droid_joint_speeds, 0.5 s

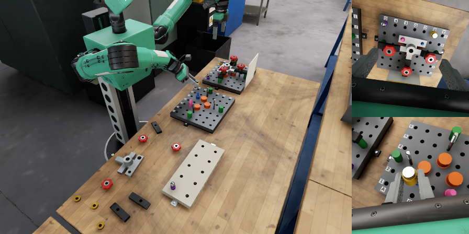R joints 117 5 -110 123 -129 57 98, 452 149 125, 55 46 -70, 65 -76 1, 25. L joints 12 114 10 117 122 -97 39, 386 453 286, 0 0 -100, -18 98 0, 110. Torso joints 569. Base. Camera 1070 -684 824, -50 54 -67, 75 66 -4

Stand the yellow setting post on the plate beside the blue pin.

[-0.28, -0.40, -0.16, 0.00, -0.57, 0.60, 0.64, 1.00, -0.01, 0.01, 0.01, 0.00, 0.00, 0.00, 0.01, 0.00, 0.001, 0.000, 0.000, 0.000]
